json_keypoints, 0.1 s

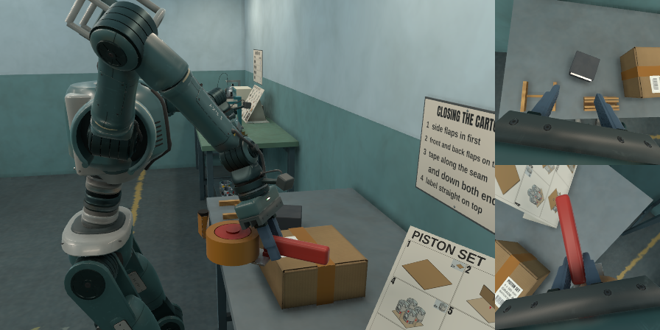R 375 -423 262, 33 -23 -92, -56 -83 0, 22. L 418 276 294, 48 -9 -87, -18 -98 0, 66. Base. Camera 199 -1182 667, 15 95 -28, 99 -16 -1
{"right": {"points": [335.5, -395.9, 371.6, 387.0, -406.1, 261.7, 363.4, -440.7, 261.9]}, "left": {"points": [360.1, 286.7, 398.1, 410.5, 233.7, 293.7, 425.5, 318.3, 293.4]}, "base": [0.0, 0.0, 0.000]}

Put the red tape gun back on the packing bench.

{"right": {"points": [335.6, -394.9, 373.2, 380.0, -414.0, 262.9, 368.7, -430.6, 263.1]}, "left": {"points": [359.7, 287.5, 398.0, 410.2, 234.4, 293.6, 425.2, 319.1, 293.2]}, "base": [-0.5, 14.5, 0.000]}
